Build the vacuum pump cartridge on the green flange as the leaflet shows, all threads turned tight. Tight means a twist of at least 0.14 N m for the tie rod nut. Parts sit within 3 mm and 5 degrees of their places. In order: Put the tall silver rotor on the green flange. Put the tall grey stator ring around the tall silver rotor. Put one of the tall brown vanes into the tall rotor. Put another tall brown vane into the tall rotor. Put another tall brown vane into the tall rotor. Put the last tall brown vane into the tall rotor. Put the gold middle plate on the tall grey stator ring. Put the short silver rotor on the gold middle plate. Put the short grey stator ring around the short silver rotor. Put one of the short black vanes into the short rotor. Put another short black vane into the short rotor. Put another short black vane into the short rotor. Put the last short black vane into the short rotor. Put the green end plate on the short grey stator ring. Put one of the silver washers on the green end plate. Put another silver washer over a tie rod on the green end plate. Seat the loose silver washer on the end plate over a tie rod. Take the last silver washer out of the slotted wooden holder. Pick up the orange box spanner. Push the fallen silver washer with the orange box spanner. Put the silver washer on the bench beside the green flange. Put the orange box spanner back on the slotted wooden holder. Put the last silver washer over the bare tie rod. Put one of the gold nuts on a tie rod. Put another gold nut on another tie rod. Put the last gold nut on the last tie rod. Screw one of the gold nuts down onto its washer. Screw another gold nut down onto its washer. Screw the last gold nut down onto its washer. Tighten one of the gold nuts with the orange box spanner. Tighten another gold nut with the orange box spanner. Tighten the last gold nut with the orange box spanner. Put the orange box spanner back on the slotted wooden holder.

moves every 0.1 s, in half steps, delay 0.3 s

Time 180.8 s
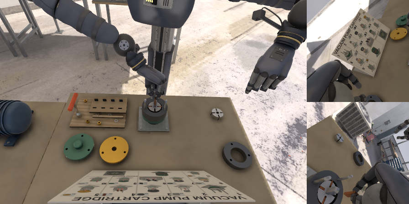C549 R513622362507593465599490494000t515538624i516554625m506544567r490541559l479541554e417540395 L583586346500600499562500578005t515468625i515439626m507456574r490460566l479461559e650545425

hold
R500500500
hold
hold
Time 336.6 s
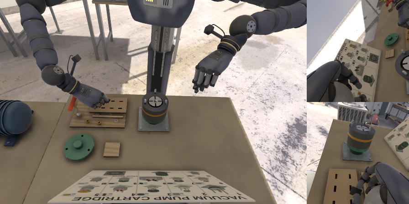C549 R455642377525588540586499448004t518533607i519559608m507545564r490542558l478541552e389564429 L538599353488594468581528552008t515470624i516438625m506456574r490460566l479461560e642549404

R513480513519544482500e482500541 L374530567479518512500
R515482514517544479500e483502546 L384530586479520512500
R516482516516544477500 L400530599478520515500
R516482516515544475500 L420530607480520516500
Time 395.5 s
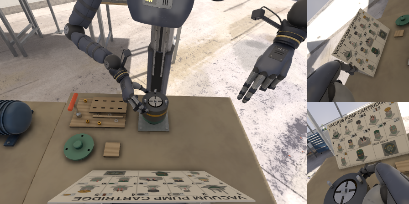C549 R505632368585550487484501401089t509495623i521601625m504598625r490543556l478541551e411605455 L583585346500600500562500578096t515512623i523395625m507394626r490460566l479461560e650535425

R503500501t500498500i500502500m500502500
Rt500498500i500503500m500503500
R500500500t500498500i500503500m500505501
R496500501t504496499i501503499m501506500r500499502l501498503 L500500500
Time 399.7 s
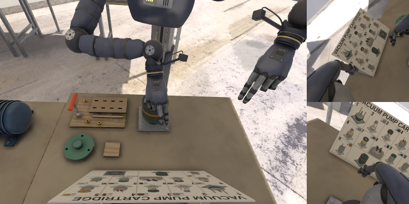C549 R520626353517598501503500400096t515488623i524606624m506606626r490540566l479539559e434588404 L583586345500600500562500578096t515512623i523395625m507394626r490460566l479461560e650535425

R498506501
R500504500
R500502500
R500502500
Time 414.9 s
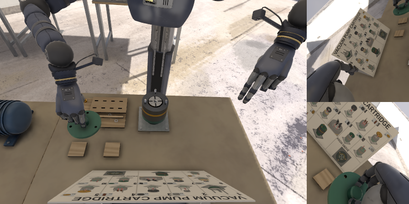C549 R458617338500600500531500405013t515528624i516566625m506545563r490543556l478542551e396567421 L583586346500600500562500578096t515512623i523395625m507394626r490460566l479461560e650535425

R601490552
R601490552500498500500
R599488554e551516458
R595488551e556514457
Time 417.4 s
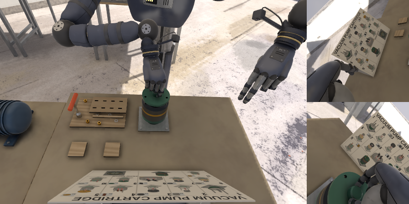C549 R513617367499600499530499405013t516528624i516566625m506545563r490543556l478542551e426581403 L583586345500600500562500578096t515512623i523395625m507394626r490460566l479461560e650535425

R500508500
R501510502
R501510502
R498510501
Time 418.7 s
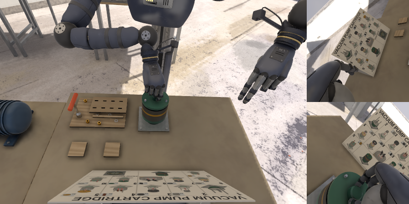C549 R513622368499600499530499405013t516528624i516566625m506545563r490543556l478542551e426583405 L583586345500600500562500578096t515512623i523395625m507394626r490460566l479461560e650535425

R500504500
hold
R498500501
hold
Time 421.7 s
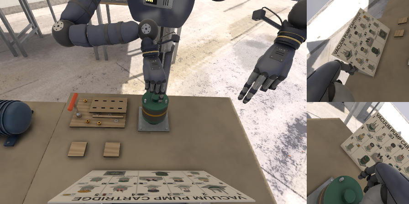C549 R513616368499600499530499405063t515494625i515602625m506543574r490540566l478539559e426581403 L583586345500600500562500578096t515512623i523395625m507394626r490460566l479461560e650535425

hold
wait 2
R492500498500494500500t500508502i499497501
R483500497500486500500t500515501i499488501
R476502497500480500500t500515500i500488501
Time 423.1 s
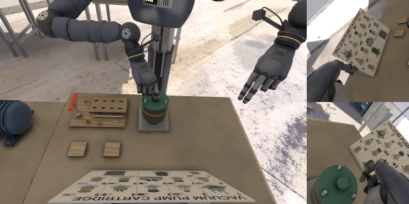C549 R501618366499600499563500423027t516517607i516575608m506543574r490540566l478539559e408572410 L583586345500600500562500578096t515512623i523395625m507394626r490460566l479461560e650535425

R458506495500462500500t500499500
R458506495502462499500t500500499
R458506492502462499500t500502500
R458506492500462500500t500502499i501497499m500500499
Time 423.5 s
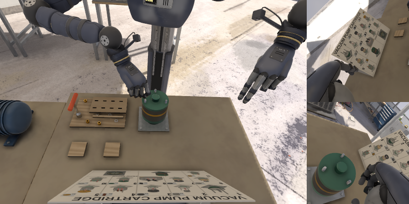C549 R492619364500600499580500441018t517523607i517569608m506543574r490540566l478539559e400566414 L583586346500600500562500578096t515512623i523395625m507394626r490460566l479461560e650535425

R461508495500462500500t500502500i500499500m500501500
R465512495500462500500i500498499
R468516495500462500500t500501500i499501500m500500501
R471524496500466500500t500501500i500501500
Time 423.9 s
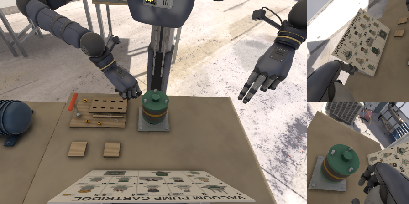C549 R482621363500600500595500469015t517525606i518566607m506543574r490540566l478539559e397562417 L583586346500600500562500578096t515512623i523395625m507394626r490460566l479461560e650535425

R471532496501472502500
R471544496501478502500
R473554496500484500500
R482564498500492500500
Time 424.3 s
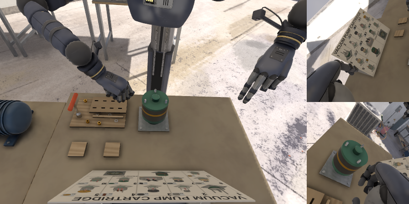C549 R475626362500600500600500494014t517526606i517567607m506543575r490540566l478539559e398565417 L583586346500600500562500578096t515512623i523395625m507394626r490460566l479461560e650535425

R492570498e514528500
R498568501e515524497
R500558500
R500550500
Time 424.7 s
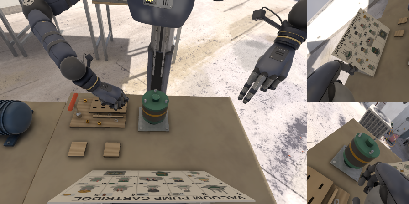C549 R471638361500600500600500501014t517526606i517567607m506543575r490540566l478539559e400571417 L583586346500600500562500578096t515512623i523395625m507394626r490460566l479461560e650535425

R500540500
R498532501
R500524500
R500514500
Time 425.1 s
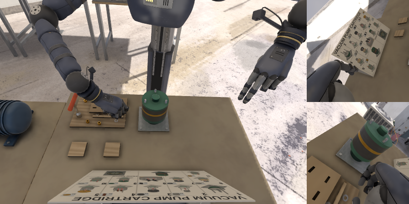C549 R471651361500600500600500501014t517526606i517567607m506543575r490540566l478539559e404576417 L583586345500600500562500578096t515512623i523395625m507394626r490460566l479461560e650535425

hold
hold
hold
hold
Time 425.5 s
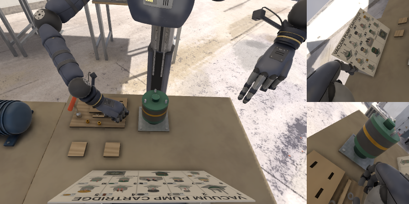C549 R471655361500600500600500501014t517526606i517567607m506543575r490540566l478539559e405578417 L583586345500600500562500578096t515512623i523395625m507394626r490460566l479461560e650535425

R496512501
R493524500500498500500
R496526501
R498522501
R500518500
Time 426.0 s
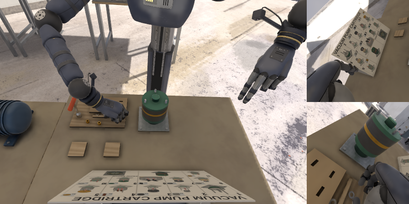C549 R470657361500600500600500502014t517526606i517567607m506543575r490540566l478539559e405579417 L583586346500600500562500578096t515512623i523395625m507394626r490460566l479461560e650535425

R500512500
R501506502
hold
hold
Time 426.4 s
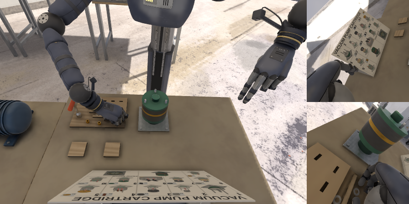C549 R470661361500600500600500502014t517526606i517567607m506543575r490540566l478539559e407581418 L583586346500600500562500578096t515512623i523395625m507394626r490460566l479461560e650535425

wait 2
Rt501505500i501495500
hold
Ri500495500
Ri500495500
Rt500501500i500495500
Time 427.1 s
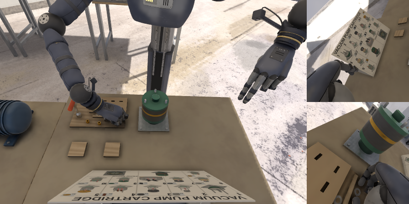C549 R470661361500600500600500502010t517529606i518565608m506543575r490540566l478539559e407581418 L583586346500600500562500578096t515512623i523395625m507394626r490460566l479461560e650535425

Rt500502500i501495500
Rt500503500i501495500
Rt500504500i501495500
Rt500504500i500495500
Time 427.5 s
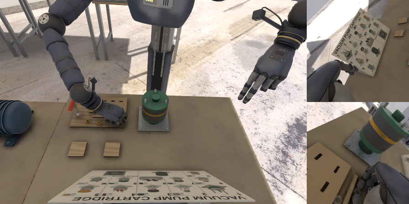C549 R470661361500600500600500502004t518532606i518559608m506543575r490540566l478539559e407581418 L583586346500600500562500578096t515512623i523395625m507394626r490460566l479461560e650535425

Rt500503500i500496500
Rt500503500
Rt500503500
R500498500t500504500
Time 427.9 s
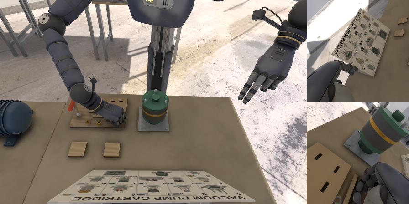C549 R470661361500600500600500502000t518536606i519552608m506543574r490540566l478539559e407581418 L583586346500600500562500578096t515512623i523395625m507394626r490460566l479461560e650535425

R500496500t500504500
R500490500t500500499
R500486500t500502498i501496498m500500499r500500499
R500484500t500504497i501495497m500500497r500500497l501500497
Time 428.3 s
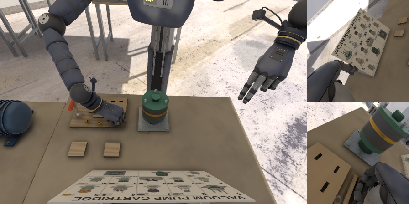C549 R470661361500600500600500502000t518539607i519552608m506543574r490540566l478539559e407581418 L583586346500600500562500578096t515512623i523395625m507394626r490460566l479461560e650535425

R500484500
R500478500500502500500m500500497r500500497e489482498
R500470500500506500500m500500497r500500497l500500498
R500458500500510500500m500500497l500500498
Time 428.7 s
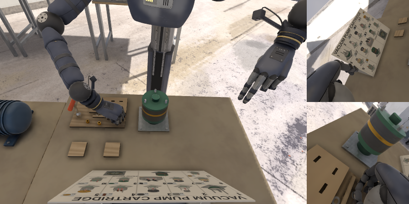C549 R470658361500600500600500502000t517540606i519551608m506543572r490540564l479539557e406580418 L583586346500600500562500578096t515512623i523395625m507394626r490460566l479461560e650535425

R503444501500518500500t500502499i500498499m500500497r500501498l500501498
R510428500500528500500
R522412500500538500500
R537408501500544500500
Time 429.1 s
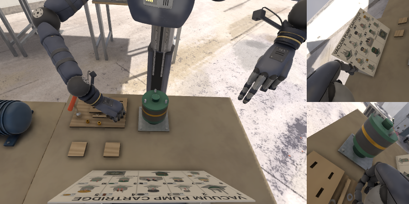C549 R470650361500600500600500496000t517540606i519551608m507543569r490540560l479539555e401574419 L583586345500600500562500578096t515512623i523395625m507394626r490460566l479461560e650535425

R556412503500546500500l500500501
R575424504502548499500r500500501
R593442505502548499500m500500501
R605460506502544499500t501501499i501499499
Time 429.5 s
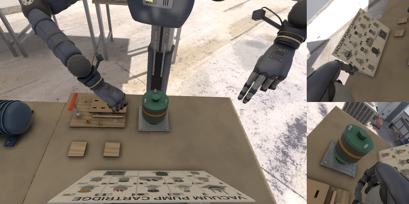C549 R478629361499600499593500463000t517539606i519551608m507543567r490541560l479540554e396566419 L583586346500600500562500578096t515512623i523395625m507394626r490460566l479461560e650535425

R612474504500542500500e572524439
R610484502500540500500
R606488503500536500500
R592494503499534498500
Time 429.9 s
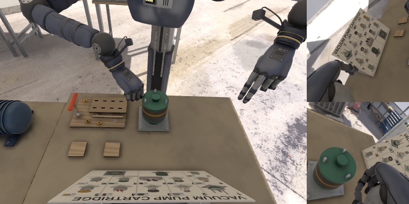C549 R501619363500600500576500435000t518539606i520551608m507543568r490541561l478540555e407568408 L583586346500600500562500578096t515512623i523395625m507394626r490460566l479461560e650535425

R573504504499530498500
R547516505500522500500i500498499
R518524502500514500500t500502499
R503522501
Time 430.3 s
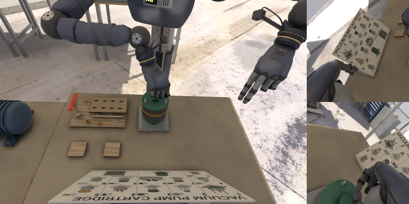C549 R521618363500600500557500418000t518539606i520551608m507543568r490541561l478540555e427575399 L583586345500600500562500578096t515512623i523395625m507394626r490460566l479461560e650535425

R498512501
hold
R500500500
hold
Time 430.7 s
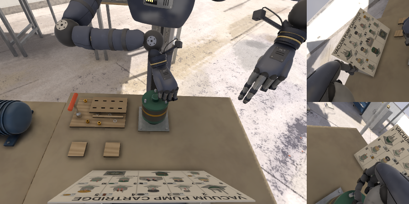C549 R524622363500600500551500414000t518539606i520551608m507543568r490541561l478540555e431579399 L583586345500600500562500578096t515512623i523395625m507394626r490460566l479461560e650535425

hold
hold
R490486500500492500500i500499499
R477476499500484500500t500498500i499503500m500500501r500500501l501499501
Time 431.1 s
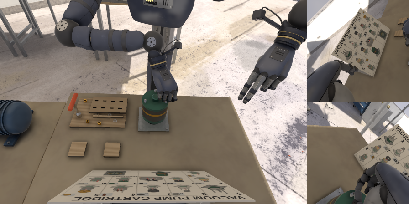C549 R524622363500600500552500414000t518539606i520551608m507543568r490541561l478540555e431579399 L583586346500600500562500578096t515512623i523395625m507394626r490460566l479461560e650535425

R454482497500480500500t499492502i498511501m500500504r500500502l500500502e446468510
R433496497500476500500t500488501i498515500m500500505l500500502e428468522
R414504498500472500500t500489501i498513500m500500504r500500502l500500502e414466537
R403506496500468500500t500494500r500500502l500500502
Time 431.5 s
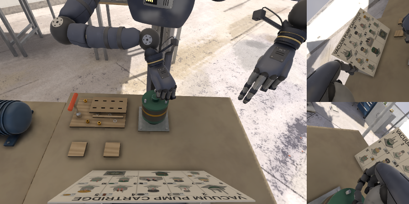C549 R518619363500600500560500420000t517537606i519555608m507543570r490541562l479540556e424574400 L583586345500600500562500578096t515512623i523395625m507394626r490460566l479461560e650535425

R397508495500464500500
R396514496502462499500r500500502l500500501
R398526496502460499500
R406542496500458500500
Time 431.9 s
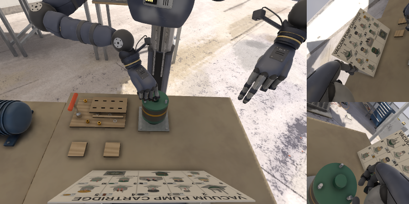C549 R495621362500600500580500439014t517526607i517568608m507543574r490541564l478540558e406566409 L583586346500600500562500578096t515512623i523395625m507394626r490460566l479461560e650535425

R422562495500456500500l501499501
R440576497500454500500
R458584499500456500500
R473582499500460500500
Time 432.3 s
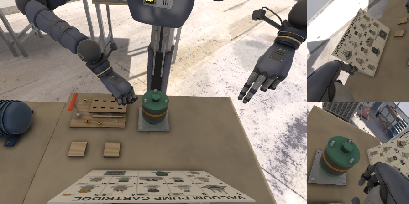C549 R478629361500600500593500463014t517526607i517568608m507543574r490541565l478540559e396563418 L583586346500600500562500578096t515512623i523395625m507394626r490460566l479461560e650535425

R486572500498468501500
R493560500498474501500
R497546499500482500500
R498532501500488500500
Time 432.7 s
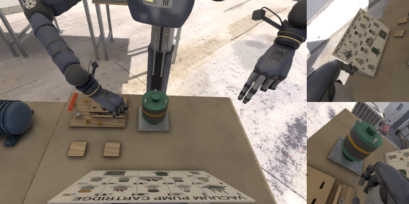C549 R471649361501600500600499494014t517526607i517568608m507543574r490541566l479539560e400572418 L583586345500600500562500578096t515512623i523395625m507394626r490460566l479461560e650535425

R498516501
hold
hold
hold
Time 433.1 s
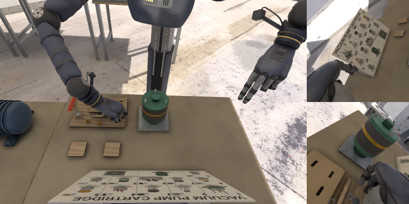C549 R470654361501600500600499501014t517526607i517568608m507543574r490541566l479539560e404577417 L583586345500600500562500578096t515512623i523395625m507394626r490460566l479461560e650535425

R500500500
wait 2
R496514501
R493526500499500503500
R494528499e508506497
R496522501e507504496
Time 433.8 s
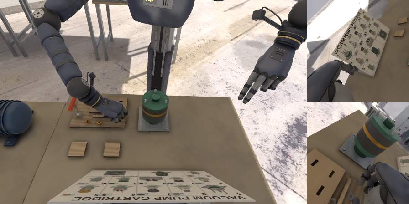C549 R470657361500600500600500501014t517526607i517568608m507543574r490541566l479539560e405577417 L583586346500600500562500578096t515512623i523395625m507394626r490460566l479461560e650535425

R498516501
R500512500
R500506500
R500502500
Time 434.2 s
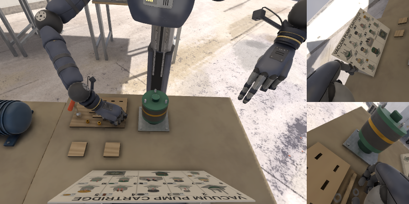C549 R469661361499600500600501501014t517526607i517568608m507543574r490541566l479539560e406579417 L583586345500600500562500578096t515512623i523395625m507394626r490460566l479461560e650535425

hold
hold
hold
R500502500
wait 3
R500504500
hold
Ri500500501
hold
Rt500500499
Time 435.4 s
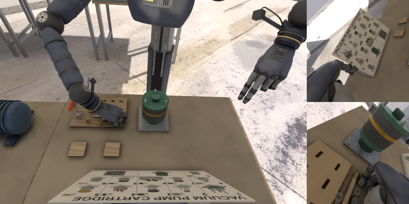C549 R469662361499600500600501501014t517526607i517567607m507543574r490541566l479539560e407579416 L583586346500600500562500578096t515512623i523395625m507394626r490460566l479461560e650535425

Rt500504500i500496501
Rt500505500
Ri500496500
Ri500495501
Rt500502500
Rt500502500i500496501
Rt500503500i500495500
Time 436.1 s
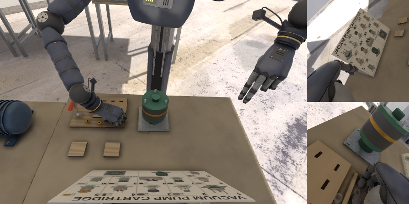C549 R469662361499600500600501501008t517531607i518563607m507543574r490541566l479539560e407580416 L583586346500600500562500578096t515512623i523395625m507394626r490460566l479461560e650535425

Rt500503500i500495500
Rt500499499i500499499
Rt501502498i501498499m500500499r500500499l500500499
R496504501t501503497i501497498m500500497r500500497l500500497
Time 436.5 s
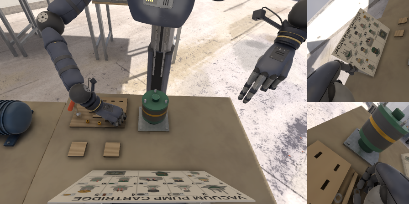C549 R469662361500600500600500501003t517533607i518559608m507543574r490541566l479539560e407580416 L583586346500600500562500578096t515512623i523395625m507394626r490460566l479461560e650535425

R497500502
R497496502i500496499m500500497r499500497l501500497
R498490501t499503499m500500497r499500497l501501498
R502486499m500500497l501501498
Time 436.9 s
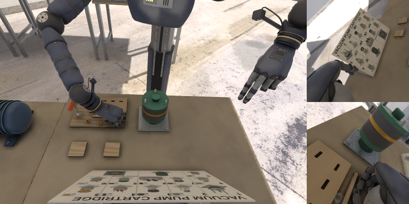C549 R469662361499600500600501501003t518533606i519559608m507543571r491541563l479539557e407579417 L583586345500600500562500578096t515512623i523395625m507394626r490460566l479461560e650535425

R502482499t499501499i501496498m500500497r500501497l500501498
R500482500t500501499i501497498m500501498r500501498
Rr500501500
Rm500500501l500500501
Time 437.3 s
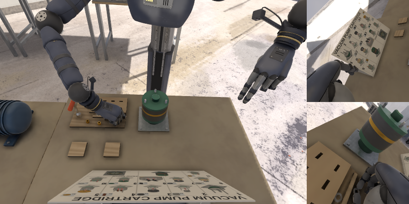C549 R469660361499600500600501501003t518533606i518559608m507543568r490541561l479540555e405578417 L583586346500600500562500578096t515512623i523395625m507394626r490460566l479461560e650535425

Rr500500501
hold
R500496500
R500482500500502500500
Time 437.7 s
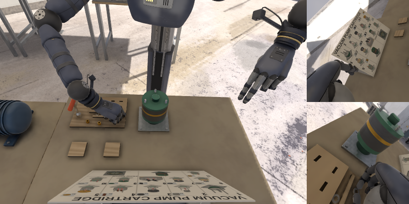C549 R469658361499600500600501501003t518533606i519559608m507544568r490542560l478540555e405578417 L583586346500600500562500578096t515512623i523395625m507394626r490460566l479461560e650535425

R500464500500508500500
R503446501500516500500
R508432502500524500500e470460509
R520418501500534500500e468450507
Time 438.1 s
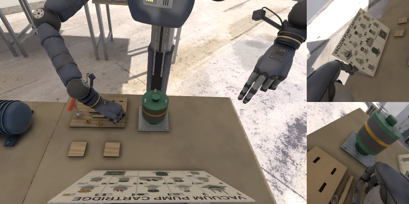C549 R469654361499600500600501499003t518533606i519559608m507544568r490541560l478540555e403576417 L583586345500600500562500578096t515512623i523395625m507394626r490460566l479461560e650535425

R532408500499542498500e472448505
R550408502501546497500
R569418506502548499500
R588434505502546499500t499502499i500496498
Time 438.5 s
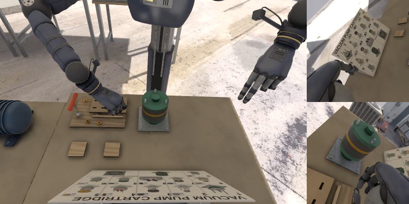C549 R474634361499600499595500470003t518533606i519559608m507544568r490541560l478540555e397566419 L583586346500600500562500578096t515512623i523395625m507394626r490460566l479461560e650535425

R602452504502544499500m500500499r500500499l500500499
R610470502500542500500
R612482504500540500500t500503499i501495498m500501498r500501498l500501498
R607486505500538500500m500501498r500501498
